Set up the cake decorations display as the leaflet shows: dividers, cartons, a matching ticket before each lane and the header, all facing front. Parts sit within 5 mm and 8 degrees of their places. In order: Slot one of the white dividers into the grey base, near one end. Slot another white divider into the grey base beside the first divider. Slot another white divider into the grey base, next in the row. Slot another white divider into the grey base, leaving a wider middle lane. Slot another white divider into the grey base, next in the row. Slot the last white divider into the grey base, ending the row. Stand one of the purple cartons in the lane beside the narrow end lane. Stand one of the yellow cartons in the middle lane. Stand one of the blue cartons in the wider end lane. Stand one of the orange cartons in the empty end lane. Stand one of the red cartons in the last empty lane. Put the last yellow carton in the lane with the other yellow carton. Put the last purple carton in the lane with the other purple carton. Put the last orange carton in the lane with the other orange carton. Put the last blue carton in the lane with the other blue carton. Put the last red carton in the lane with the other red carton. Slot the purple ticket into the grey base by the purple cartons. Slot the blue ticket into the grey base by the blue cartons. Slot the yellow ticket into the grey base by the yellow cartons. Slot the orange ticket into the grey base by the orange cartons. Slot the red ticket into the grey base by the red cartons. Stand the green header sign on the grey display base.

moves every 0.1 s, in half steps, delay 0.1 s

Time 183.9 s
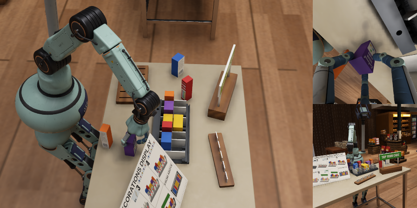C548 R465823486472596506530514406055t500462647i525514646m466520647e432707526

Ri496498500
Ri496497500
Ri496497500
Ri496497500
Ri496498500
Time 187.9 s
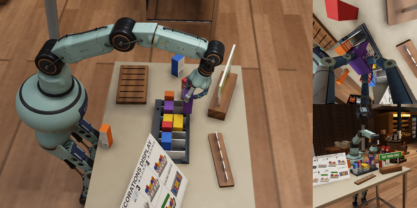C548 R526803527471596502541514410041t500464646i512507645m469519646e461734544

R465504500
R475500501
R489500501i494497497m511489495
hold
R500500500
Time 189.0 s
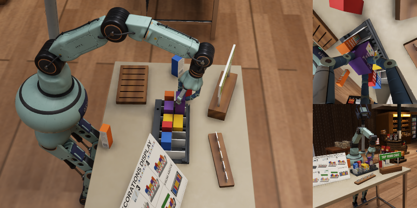C548 R519805527473596501542513410041t500464646i512507645m469519646e454722545

R497514500
R499510501500500497500
hold
R500500500500500500500
hold
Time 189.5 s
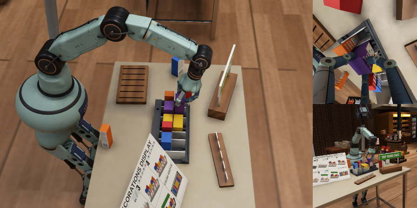C548 R519808528474597501542512410041t500464646i512507645m469519646e454722545

hold
R497508500
R496516499
R494524500
R494530500500498500500
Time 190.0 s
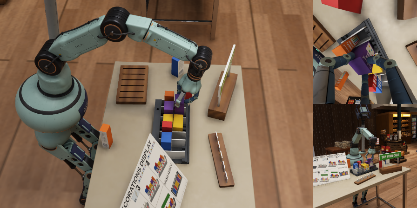C548 R518811527474597501542512410041t500464646i512507645m469519646e454723545

R496532499
R499530499
R500526500
R501522501
R501516501
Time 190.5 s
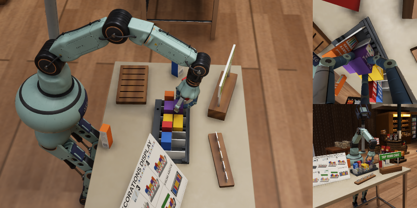C548 R518819527474596501543513411041t500464646i512507645m469519646e456725545

R500510500
R500504500
hold
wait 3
R500502500t500505499i497498499m505494499
Rt500499500i499500500m501500500
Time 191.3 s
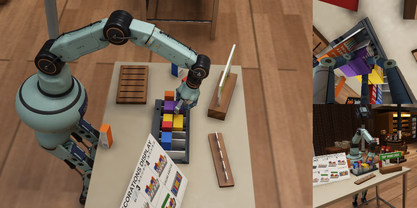C548 R518821527474597501543512411041t500464646i512507645m469518646e456726545

Rt500498500i502501500m498501500
Rt500496500i504502500m497502500
Rt500491500i515508501m492504500
Rt500491500i523513501m491504500
Rt500497500m495502500
Rt500502500m501499500
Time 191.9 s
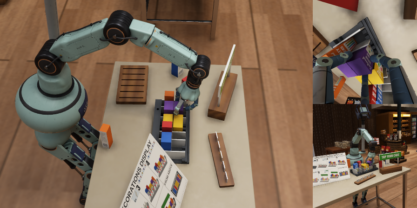C548 R518821528474597501543512411066t500455646i528516646m460523646e457726545

Ri505503500m504498500
hold
hold
hold
R500494500
R500484500t500505500i496498500m504498500
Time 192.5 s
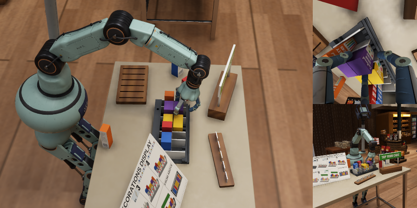C548 R518821527474597501543512411068t500458646i536521646m463521646e456726545

R496466499500502500500
R490450496499504499500i496498500m504497500
R472440489498508496500t500505500i496498500m504497500
R449440479497514495500i496498500m504497500
R425452470495520493500t500502500i498498500m502499500
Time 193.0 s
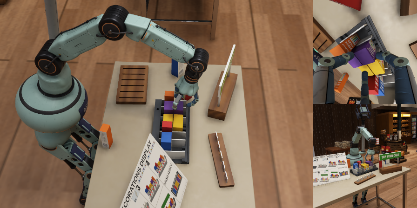C548 R515811526476597501540511409059t500463646i532519646m467519646e451718545

R405468463494526492500t500505499i493496499m507496499
R393484458494528492500t500502500i498499500m502499500
R390494458494528492500t500506499i494496498m507496498
R389498456494528492500t500498501i502501501m498501501
R391498456495528493500
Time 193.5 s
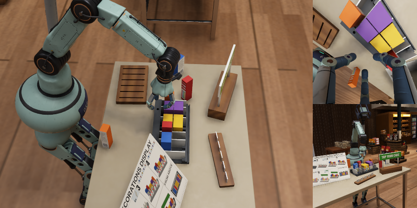C548 R489803516484599501518504402047t500468646i527515646m473515646e429699544

R391498456497528492500t500497501
R390500458497528492500t500499500
R389502456497528492500i501501500
R391504456497528492500
R397512459498528493500
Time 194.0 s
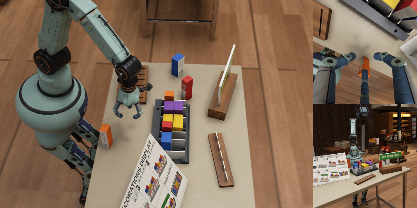C548 R456804503495600501489500401051t500466647i529517647m471517647e406687547

R407520463498526493500
R433520472498518496500
R458516484499512499500
R481510491
hold
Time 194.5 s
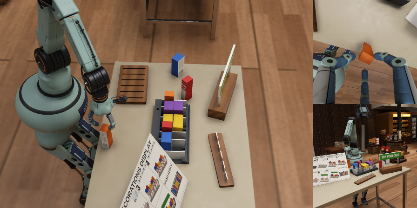C548 R437808496500600501471501404051t500466647i529517647m471517647e401686547

hold
hold
R500508500
R500520500
R503530500499500499500
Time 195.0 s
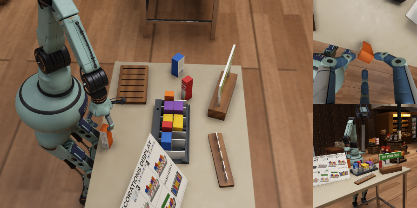C548 R437809495500600500471500404051t500466647i529517647m471517647e401686547

R503532500
R501526499
R500516500
R500506500
hold
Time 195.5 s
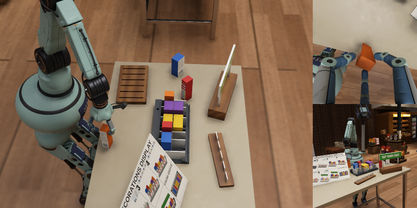C548 R437816495500600500471500404051t500466647i529517647m471517647e405688543

hold
Rt500505500i495497500m505497500
hold
Rt500505500m505497500
Rt500505500i495497500m505497500
Rt500505500i495497500m505497500
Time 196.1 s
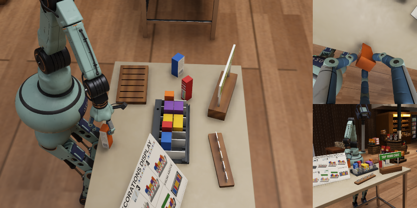C548 R437816495500600500471500404041t500472647i525514647m475514647e405688543

Rt500505500m505497500
Rt500505500i499500500m501500500
Rt500503499i495497498m505497498
Rt500506497i490494495m510495495
Rt500508496i485492493m515492493
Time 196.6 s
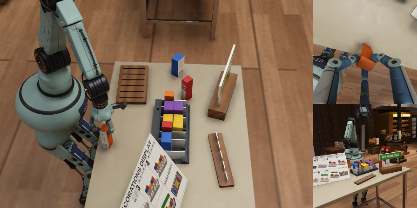C548 R437816495500600500471500404035t500477647i523513647m477513648e405688543

hold
hold
R500494500m514494494
R500486500i487494495
R500474500
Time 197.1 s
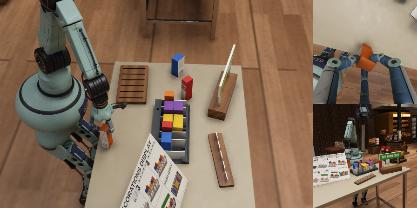C548 R437815495500600500471500404032t500477646i521512646m479511646e404687544

R500464500
R500466500
R499476501
R500488500
hold
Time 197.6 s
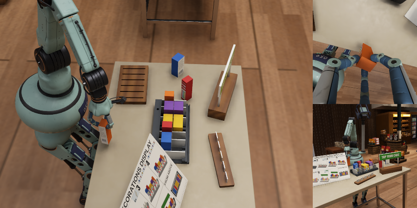C548 R437807495500600499471500404032t500477646i521512646m479511646e400686548

R500500500
Ri486495494
hold
hold
B498502500
B492507500
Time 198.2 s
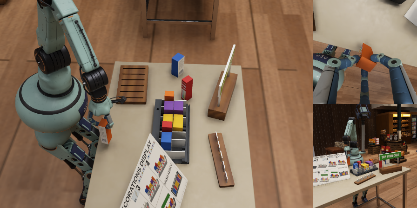C548 R437807495500600500471500404032t500477646i521512646m479511646e400686548

B484515500
Rm515495494 B477522500
B472527501
B467530501
B465532501
